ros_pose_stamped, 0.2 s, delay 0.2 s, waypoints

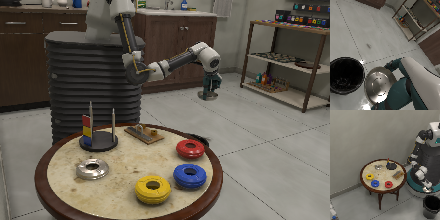R 500 -238 591, 1 1 -100, 57 82 1, 91, tips 15 -5 124, 24 102 125, 6 101 126, -10 43 56, -22 42 51. Base. Camera 4 -1468 1030, 21 90 -38, 98 -20 6
pose: {position: {x: 0.4999, y: -0.2380, z: 0.5908}, orientation: {x: 0.301, y: 0.954, z: 0.007, w: 0.001}}
gripper: {position: 0.0910}
thumb: {thumb_x: 0.0149, thumb_y: -0.0046, thumb_z: 0.1244}
index: {index_x: 0.0238, index_y: 0.1022, index_z: 0.1254}
middle: {middle_x: 0.0059, middle_y: 0.1007, middle_z: 0.1259}
ring: {ring_x: -0.0100, ring_y: 0.0429, ring_z: 0.0560}
little: {little_x: -0.0218, little_y: 0.0417, little_z: 0.0510}
base: {forward: 0.0000, left: 0.0000, turn_left: 0.000}

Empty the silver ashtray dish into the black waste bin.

pose: {position: {x: 0.4997, y: -0.2369, z: 0.5891}, orientation: {x: 0.301, y: 0.954, z: 0.007, w: 0.002}}
gripper: {position: 0.0761}
thumb: {thumb_x: 0.0169, thumb_y: 0.0184, thumb_z: 0.1264}
index: {index_x: 0.0208, index_y: 0.0872, index_z: 0.1284}
middle: {middle_x: 0.0061, middle_y: 0.0912, middle_z: 0.1256}
ring: {ring_x: -0.0102, ring_y: 0.0431, ring_z: 0.0559}
little: {little_x: -0.0213, little_y: 0.0408, little_z: 0.0516}
base: {forward: 0.0000, left: 0.0000, turn_left: -0.002}
